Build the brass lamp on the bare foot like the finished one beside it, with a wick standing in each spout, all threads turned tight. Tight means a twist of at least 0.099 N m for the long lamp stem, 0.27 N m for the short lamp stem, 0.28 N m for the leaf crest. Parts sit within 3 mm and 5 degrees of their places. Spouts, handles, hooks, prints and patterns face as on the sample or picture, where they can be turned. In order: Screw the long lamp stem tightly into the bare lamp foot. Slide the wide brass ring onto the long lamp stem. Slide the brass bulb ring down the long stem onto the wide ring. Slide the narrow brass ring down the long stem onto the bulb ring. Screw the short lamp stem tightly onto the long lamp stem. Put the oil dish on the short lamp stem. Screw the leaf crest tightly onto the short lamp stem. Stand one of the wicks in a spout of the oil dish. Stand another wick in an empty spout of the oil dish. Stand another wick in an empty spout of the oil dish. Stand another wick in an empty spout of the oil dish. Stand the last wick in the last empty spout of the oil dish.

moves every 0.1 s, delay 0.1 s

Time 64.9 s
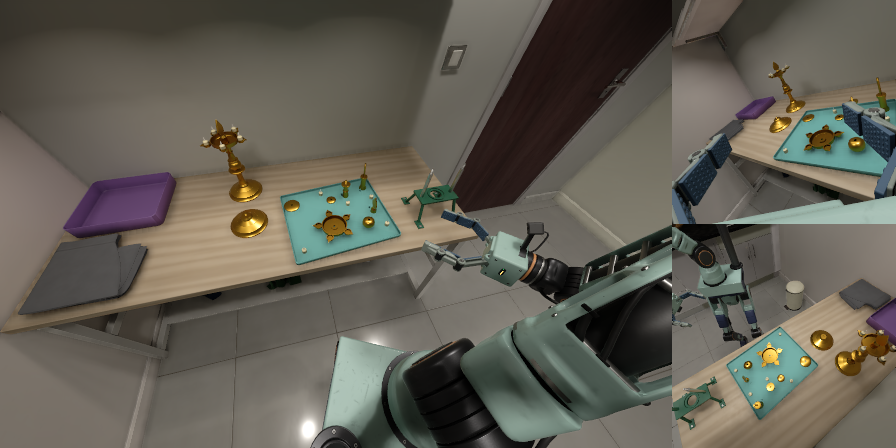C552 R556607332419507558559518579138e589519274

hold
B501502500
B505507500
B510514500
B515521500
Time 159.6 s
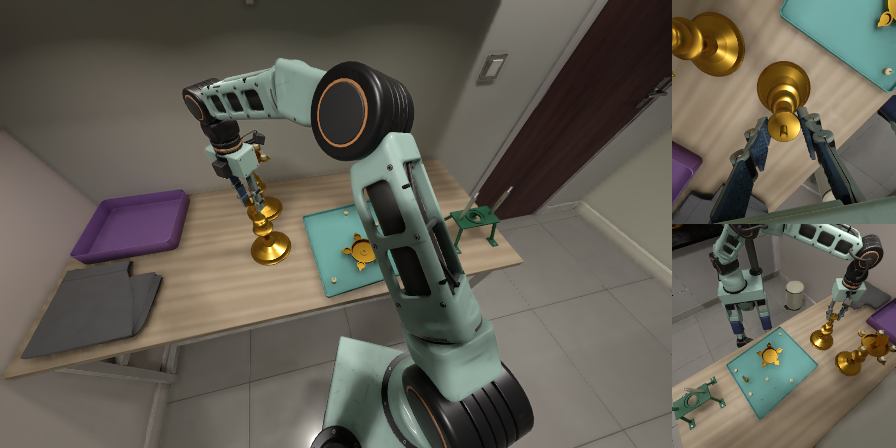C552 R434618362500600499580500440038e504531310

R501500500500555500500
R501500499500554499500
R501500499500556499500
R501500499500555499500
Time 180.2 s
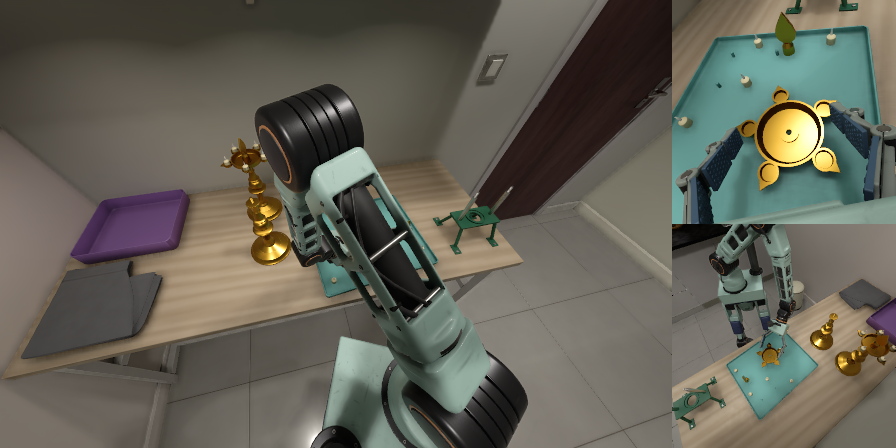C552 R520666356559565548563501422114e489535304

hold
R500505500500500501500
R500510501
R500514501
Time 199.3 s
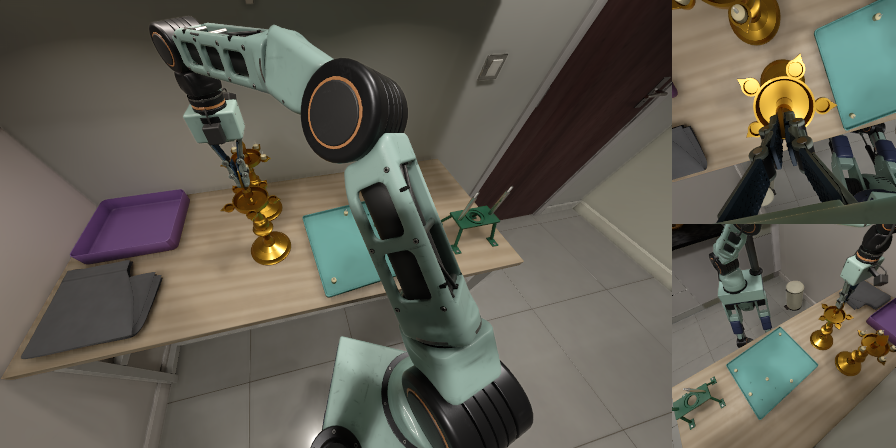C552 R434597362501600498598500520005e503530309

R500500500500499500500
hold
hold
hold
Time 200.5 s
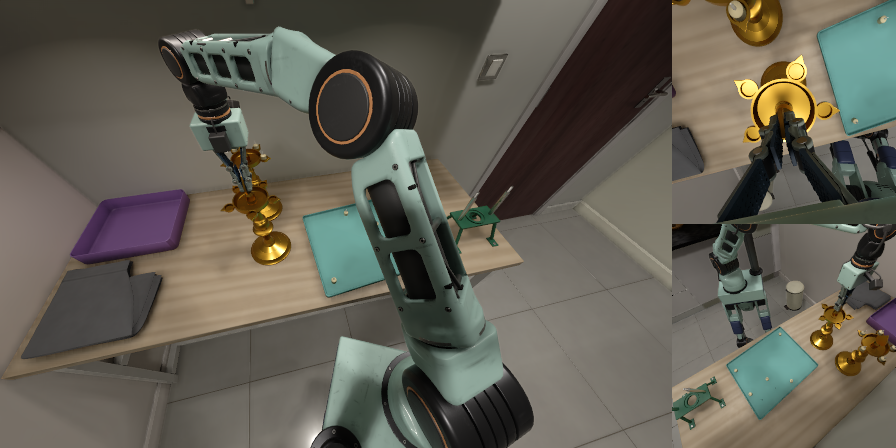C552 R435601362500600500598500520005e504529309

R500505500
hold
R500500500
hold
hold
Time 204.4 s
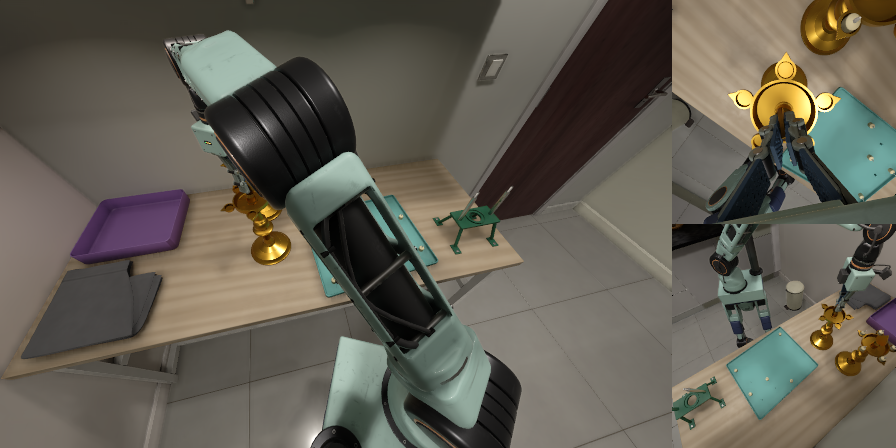C552 R434601362499600500536501593005e487526291

R502501500500499499540
R502501500500499499540
R500500500500499500540
hold
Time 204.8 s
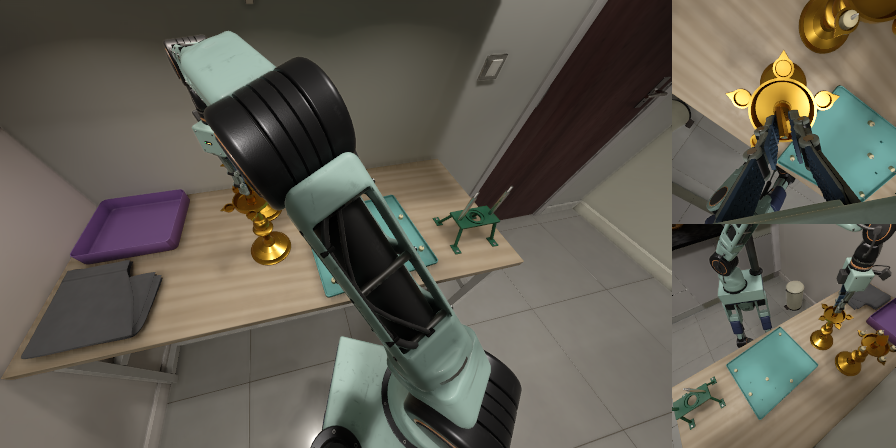C552 R435602362499600500536500593028e486526291

hold
hold
R500500500500498500500
R500500500500487500500
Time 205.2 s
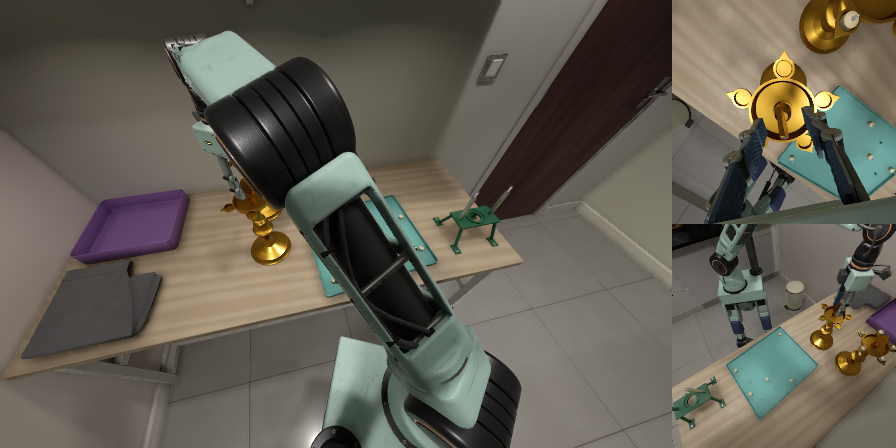C552 R435601362499600500536501593050e486526291

R500500500500474500500
R500500500499461500500
R500500500499452500500
R500501500500448500500
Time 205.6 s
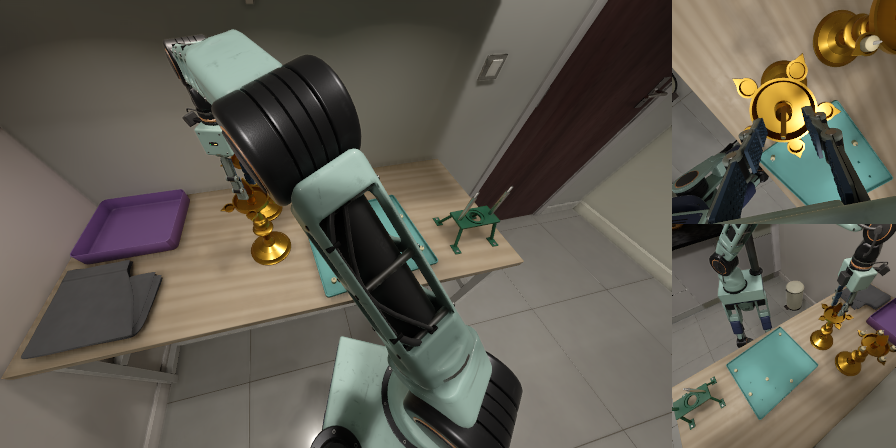C552 R435601362500600499492501600050e488526293

R500500500500447501500
R500500500499448501500
R500500500499447500500
R500500500500447500500
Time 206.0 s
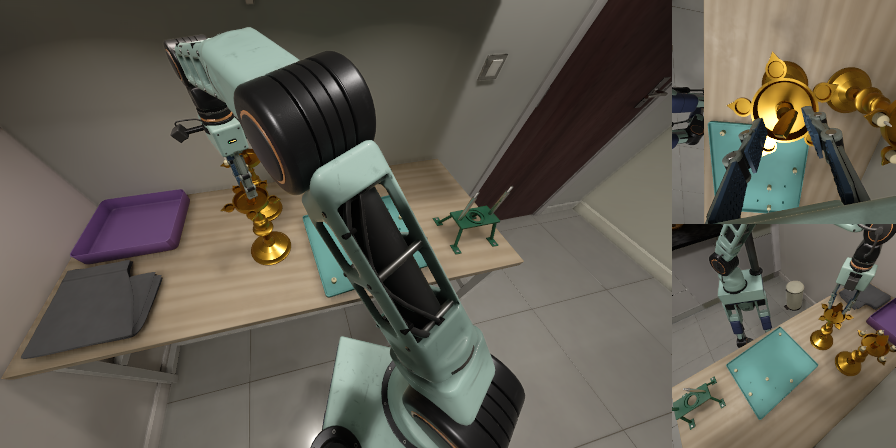C552 R435602362499600499424500564050e492525296

R500500500500448500500
R500500500500447500500
R500500500499447500500
R500500500499448500500
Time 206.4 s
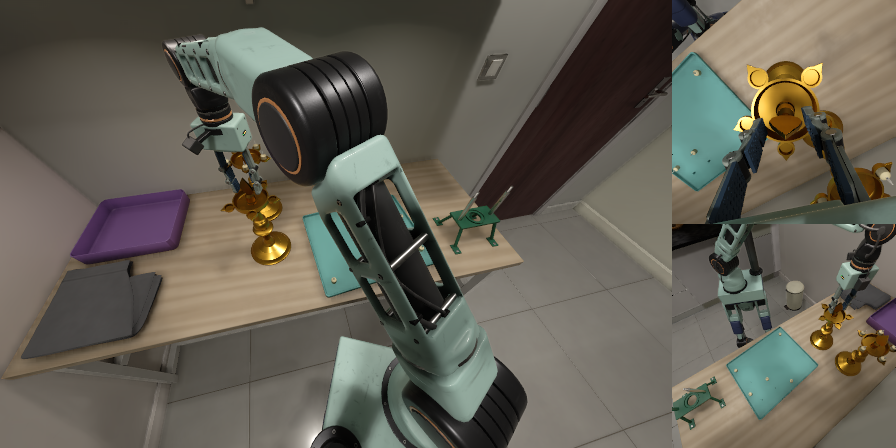C552 R435602362500600499400500490050e494526298

R500500500500448501469
R500500500500447501500e504499503
R500499500499451500500
R499500500500461500500
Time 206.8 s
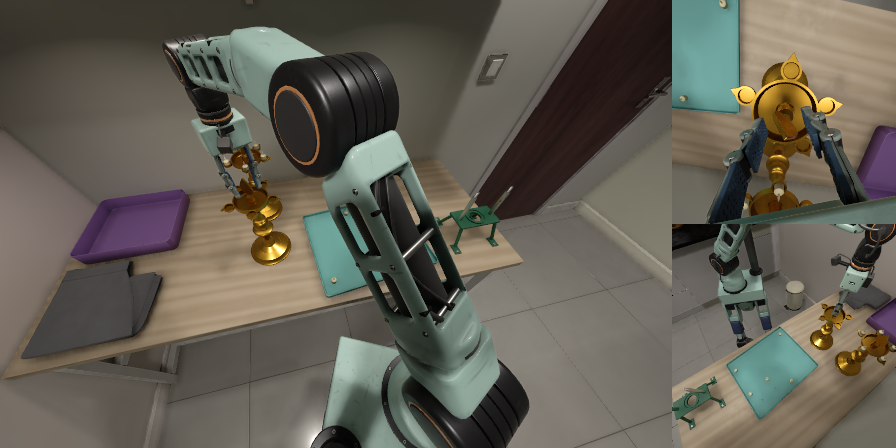C552 R435601362500600499435499424039e496526300

R500501500500474500500
R500500499500487500500
hold
hold
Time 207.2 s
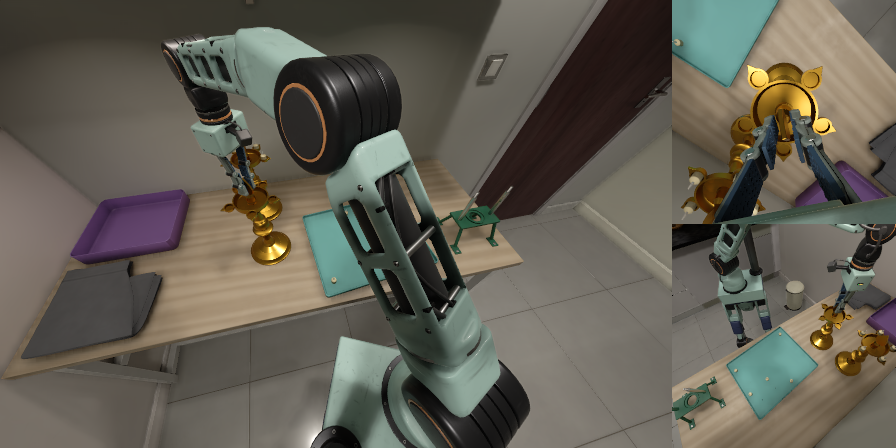C552 R435602362500600499465499407019e497526301

R500500500500501500480
hold
hold
hold
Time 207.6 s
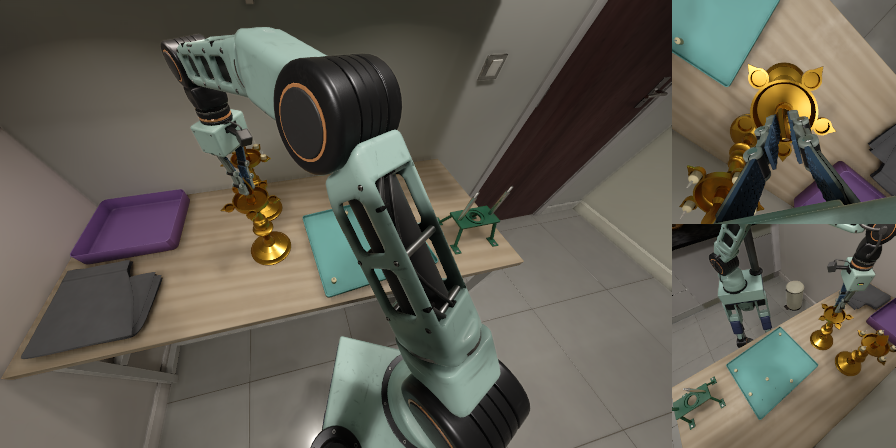C552 R435602362500600499464499407005e497526301

hold
hold
hold
hold
R500500500500513500500
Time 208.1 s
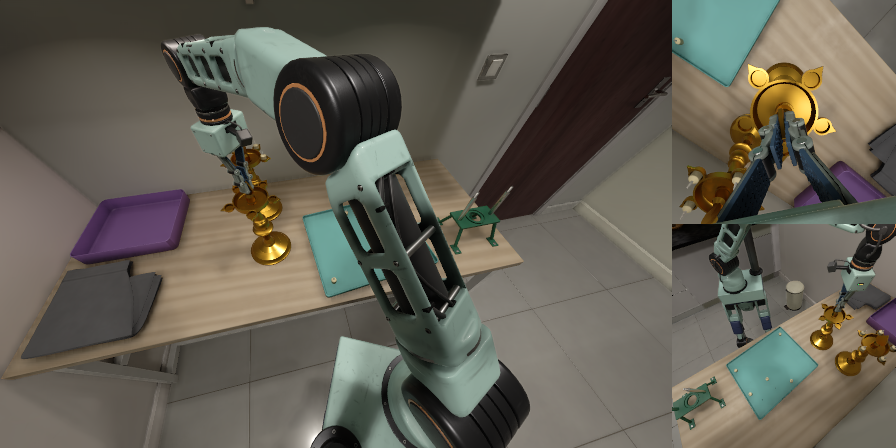C552 R435602362500600499464499407005e497526301

R501500500500528500500
R501500500500541500500
R500500500501551499500
R500500500501554499500
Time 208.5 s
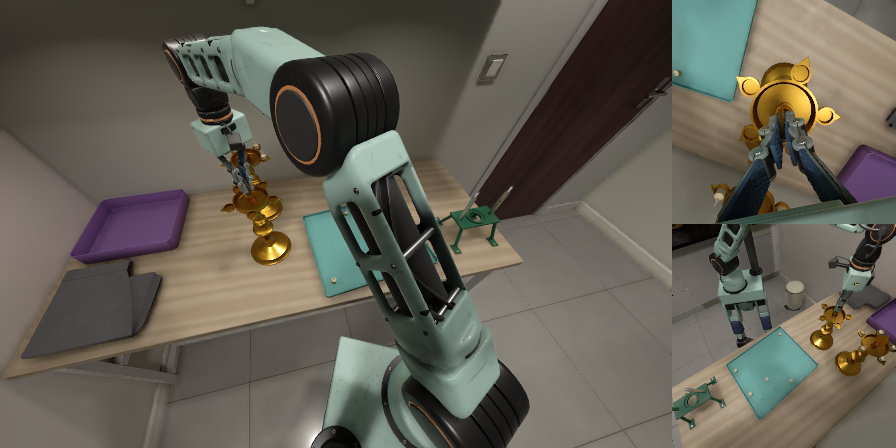C552 R435602362500600499425499433005e495525299

R501500501501555499500
R501500501501555500500
R501500501501556499500
R501500501501556499500
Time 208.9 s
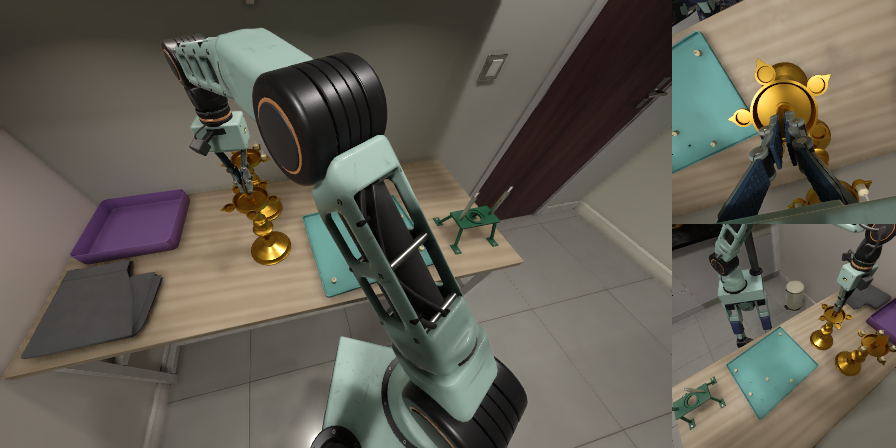C552 R435602362500600499400500509005e492526297

R502500501501556499500
R502500500501556499500
R502500501501556498500
R502500500501555498500
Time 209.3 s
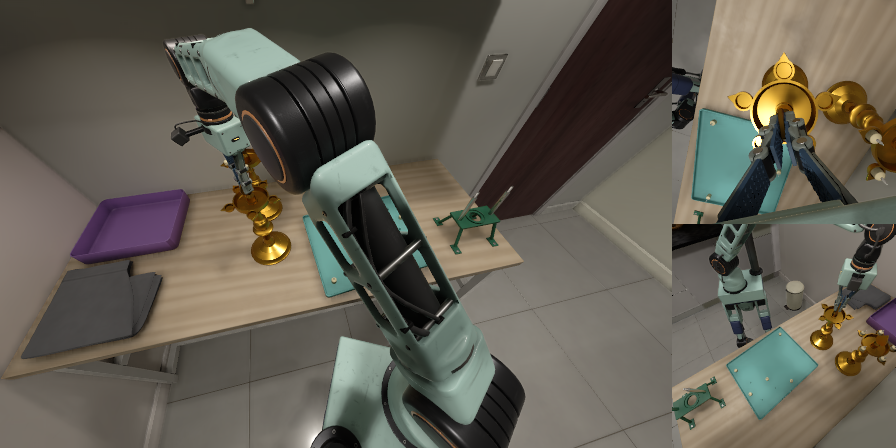C552 R434602362499600499440500580005e490526294

R503500500501555498500
R503500500501556498500
R503500500501553497500
R503500500500542497500
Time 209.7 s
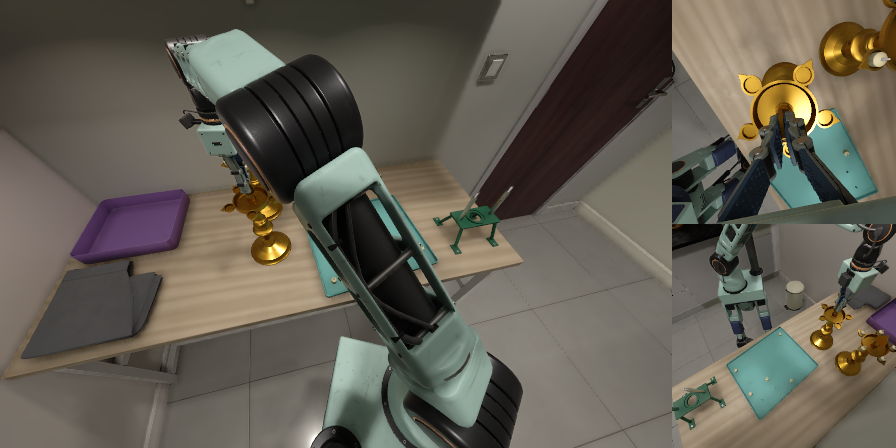C552 R434602362498600499517501598005e487526291

R503500500500526498540
R503500500500513498540
R501500500500504498540
R499501499499500499533
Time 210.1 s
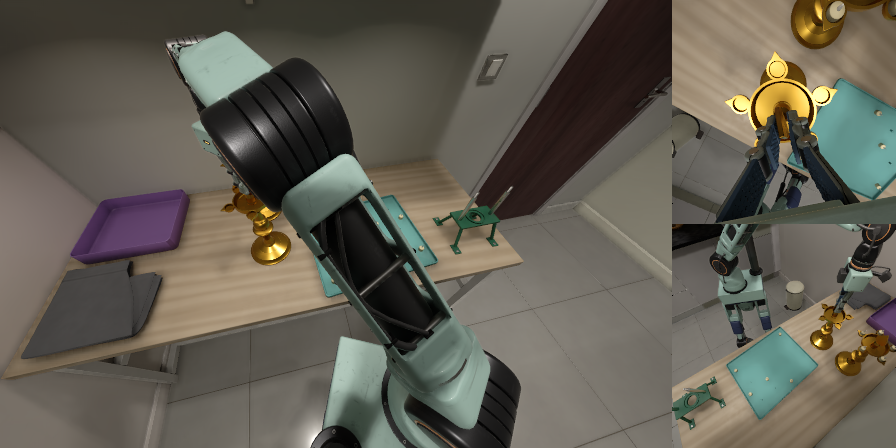C552 R435602362500600500549500587024e485526291

hold
R500500500500500500500
R500500500500498500500
R500500500500487500500
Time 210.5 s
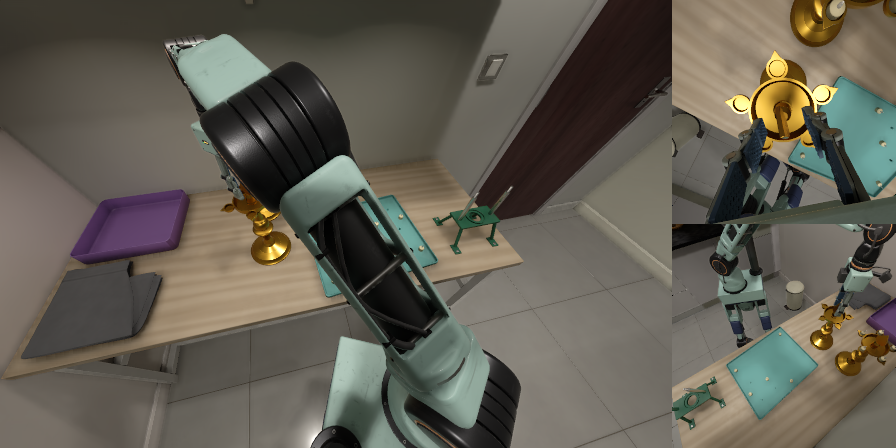C552 R435602362500600499549501587051e485527291

R500500500500474500500
R500500500500461500500
R500500500500452500500
R500500500499448500500
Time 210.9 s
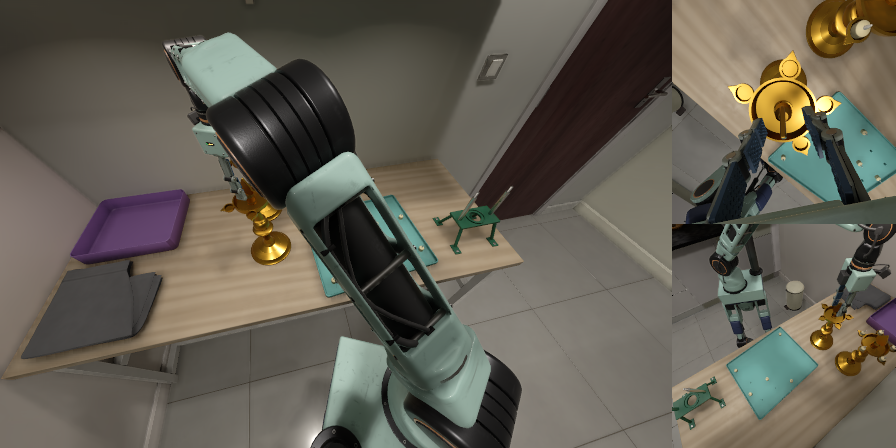C552 R435602362500600500507500600051e488526292

R500500500499446500500
R500500500499447500500
R500500500499448501500
R500500500499447501500
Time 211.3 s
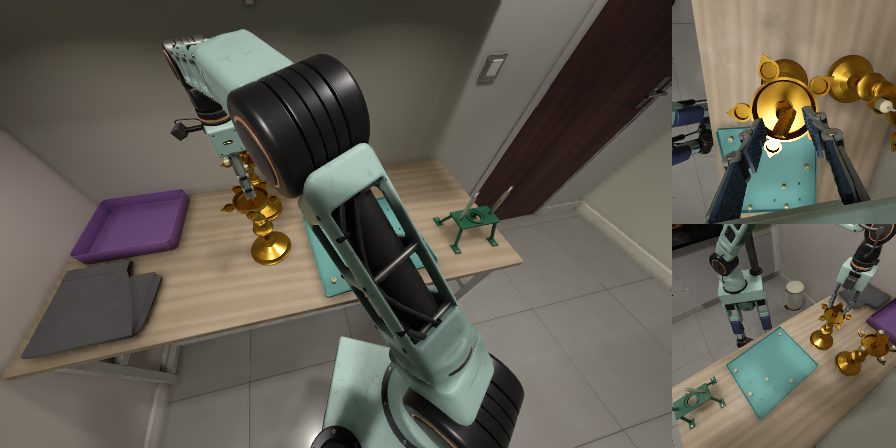C552 R435602362501600499434501575051e491526295

R500500500499448500500
R499500500500448500500
R500500500500447500500
R501500500499447500500
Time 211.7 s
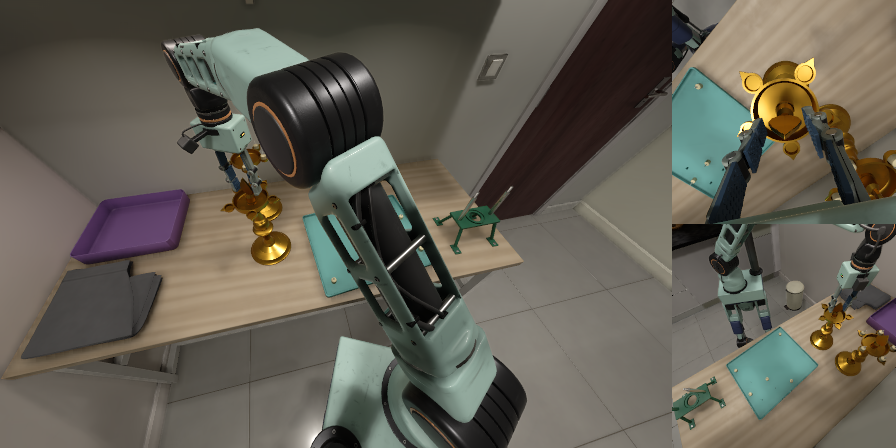C552 R435602362500600500400500506051e494525297

R500500500499447500469
R499500500499448501500
R500500500499451501500
R500500500500460500500
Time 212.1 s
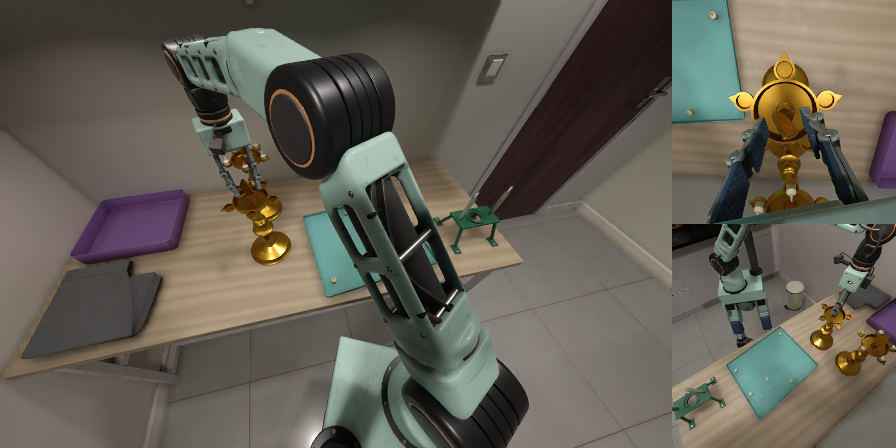C552 R435602362500600499425499434034e497526300

R500500500500474500500
R500500499500487500500
hold
hold
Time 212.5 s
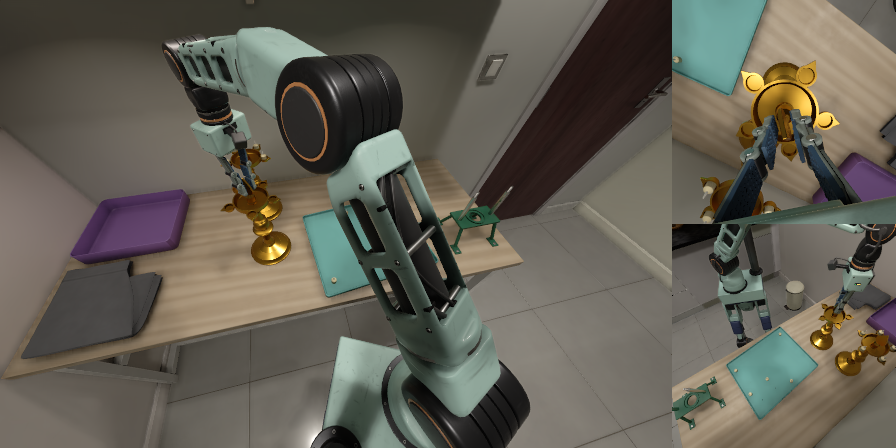C552 R435602362500600499451500413020e498526301

R499500500500500500480
hold
hold
hold
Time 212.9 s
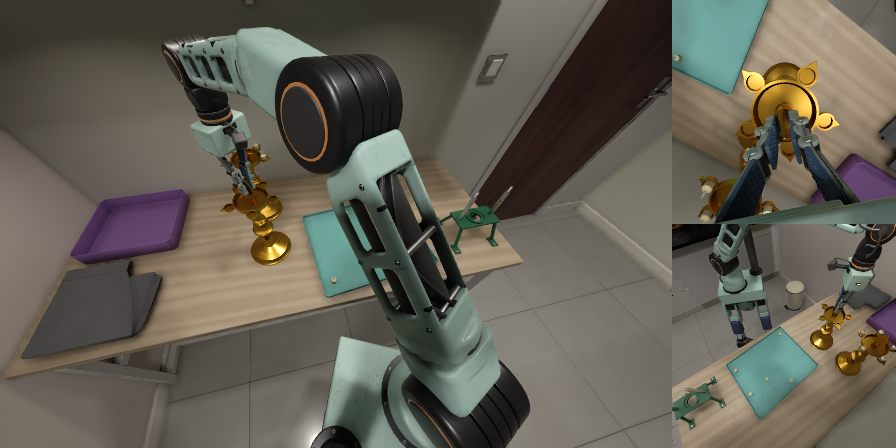C552 R435602362500600499451500413005e497526301

hold
hold
hold
hold
R500500500500513500500
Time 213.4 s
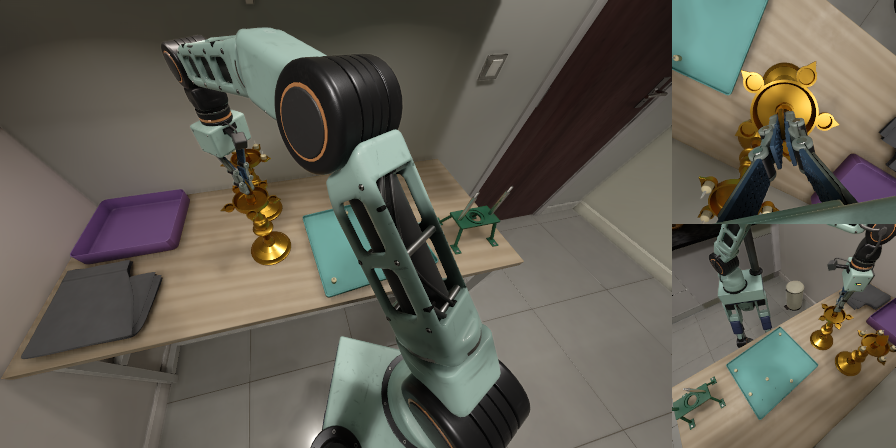C552 R435602362500600499451500413005e497526301

R500500500500527500500
R500500500500540500500
R501500501500548500500
R501500501501552499500
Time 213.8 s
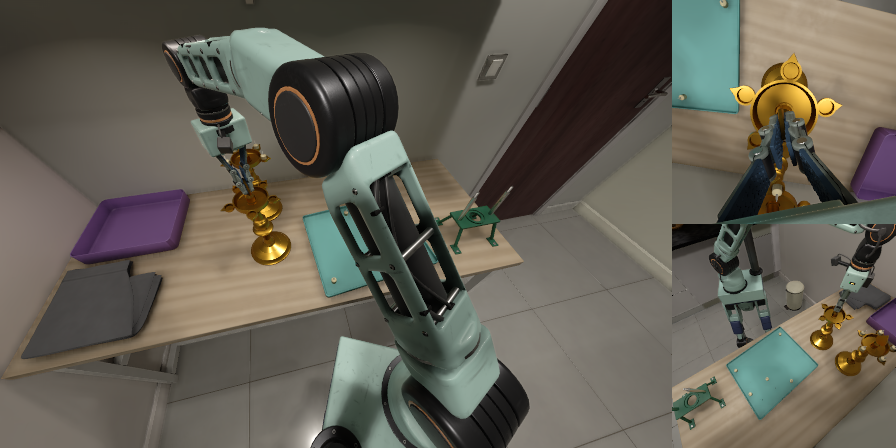C552 R435602362500600499413499451005e496525299

R501500501501554499500
R501500501501552499500e490499491
R501500501501552499500
R502500501501552499500
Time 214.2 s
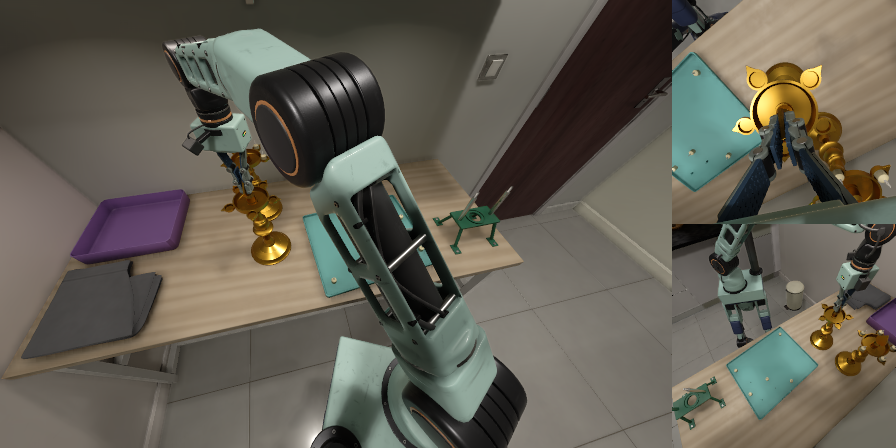C552 R434602362500600499404500527005e492526296

R502500501501553499500
R502500501502554499500
R502500501501553498500
R503500501501553498500
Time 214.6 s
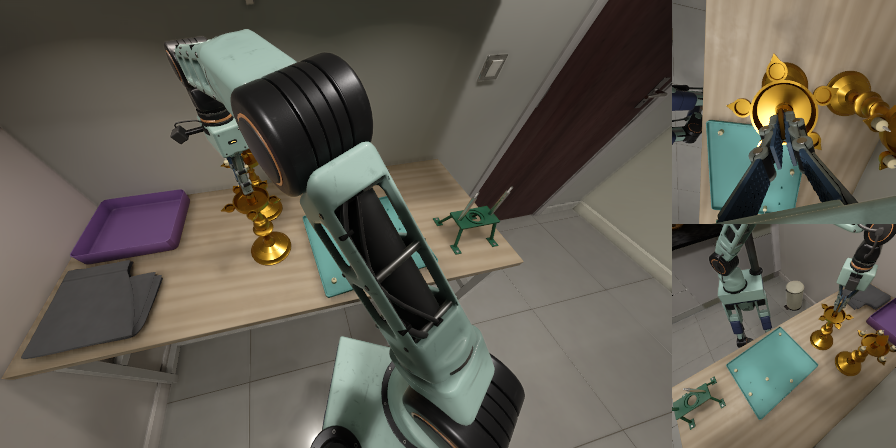C552 R434602362499600499452501588005e489526294

R503500500501553498500
R503500500501553497500
R503500500501550497500
R503500500501539497500
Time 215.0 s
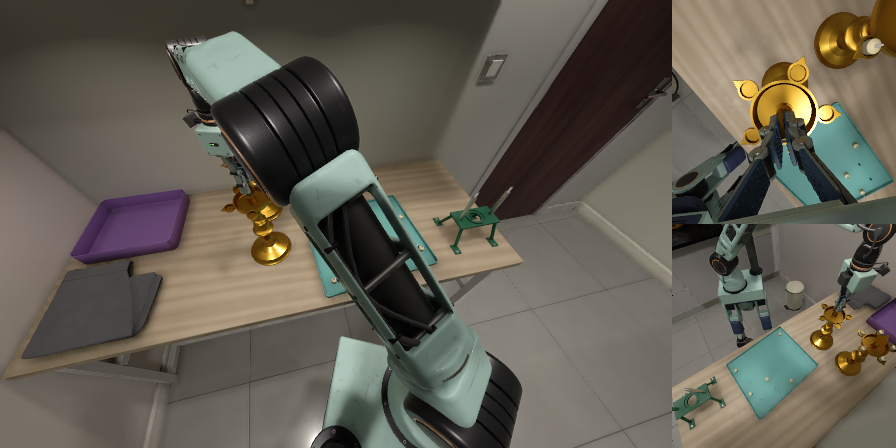C552 R434602362499600500527501596005e487526291

R503500500500525498540
R503500500499513498540
R502500500500504498540
R500500499500500499535
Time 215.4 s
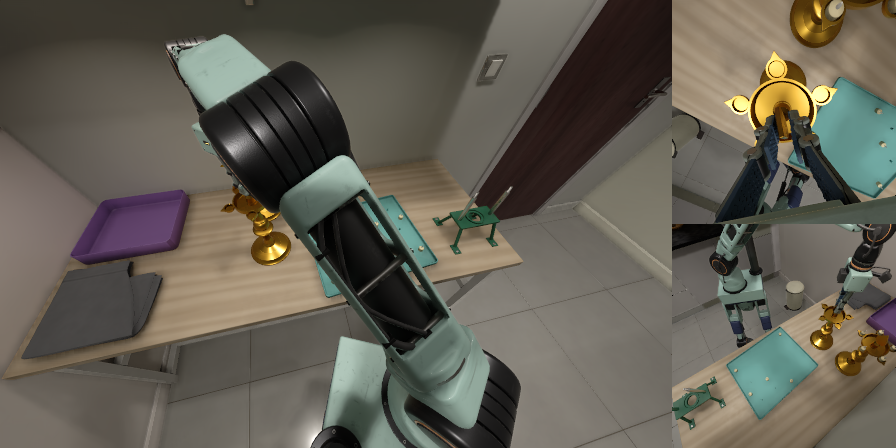C552 R435602362500600500550500587028e485527290

hold
R500500500
R499501500500498500500
R500500500500487500500
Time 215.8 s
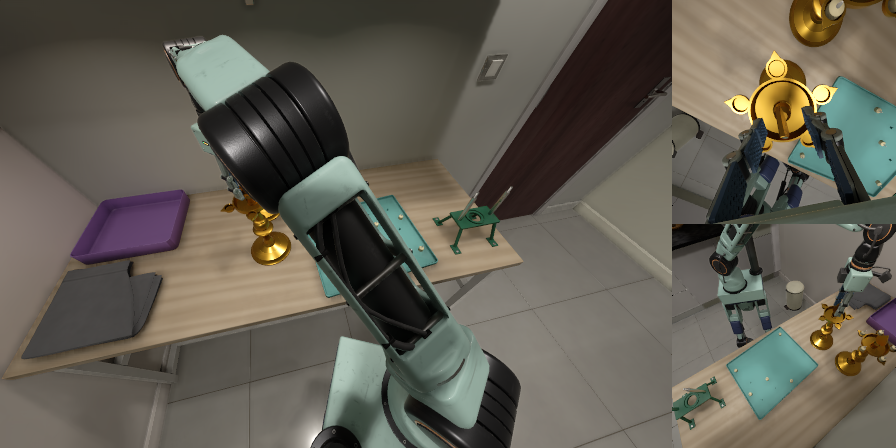C552 R435602362500600500549500587051e485527290

R500499500500474500500
R500500500499461500500
R500500500499452500500
R500500500499448500500
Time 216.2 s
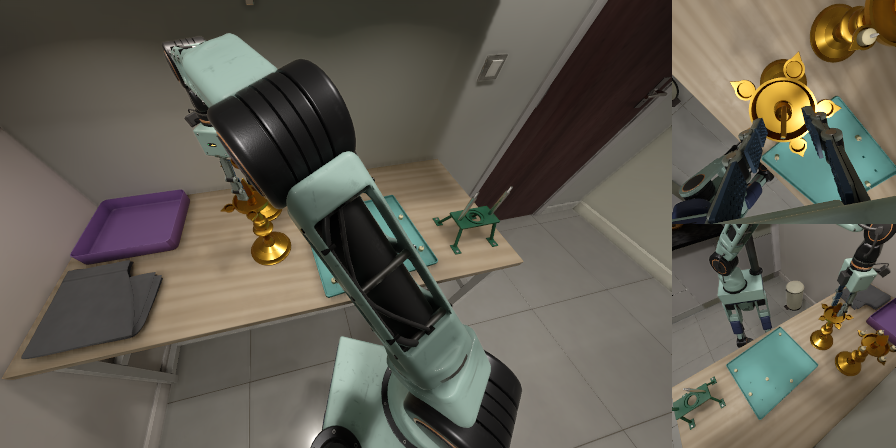C552 R435602362501600499498501600051e487526292

R500500500500446500500
R500500500499447501500
R500500500499447501500
R500500501499447500500
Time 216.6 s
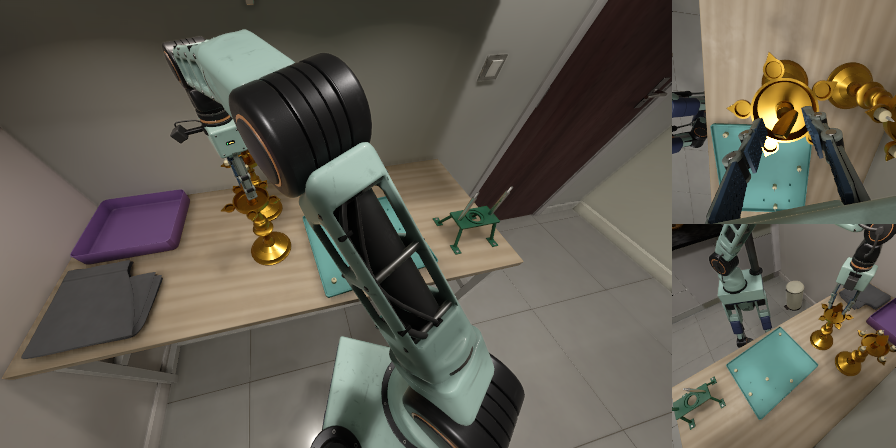C552 R435602362500600500427500569051e491525295

R499500500500447500500
R499500499499448500500
R500500499499447500500
R500500501499447500500
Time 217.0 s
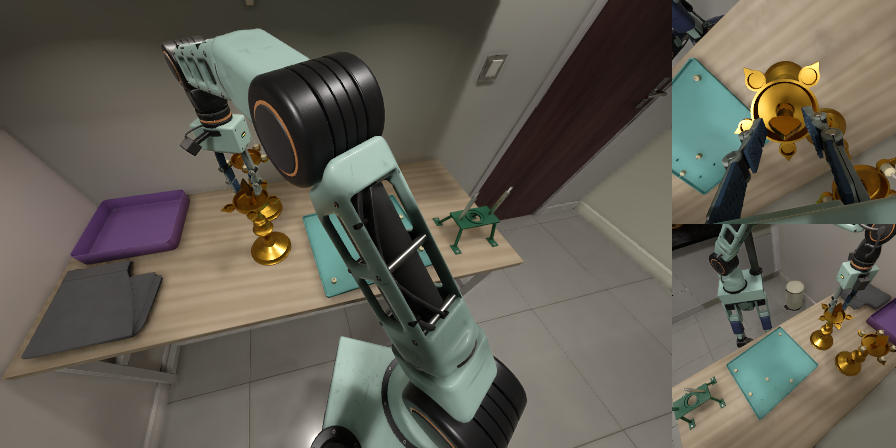C552 R435602362500600499400500496051e493525297

R500500500499448501469
R500500500499448501500
R501500500500450500500
R500500500500460500500
